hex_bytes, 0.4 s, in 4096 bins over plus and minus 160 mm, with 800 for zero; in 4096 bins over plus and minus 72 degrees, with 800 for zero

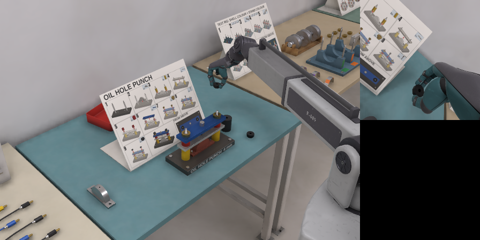R 156 873 1537, -1 100 -1, -74 0 67, 24, tips 14 27 122, 23 66 122, 6 67 123, -8 28 65, -16 31 57. Base. Camera 1858, 0 57 82, 100 0 0

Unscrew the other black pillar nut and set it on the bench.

770866C458057FA90EE68800800800800800800800800800800800800800800800800800800
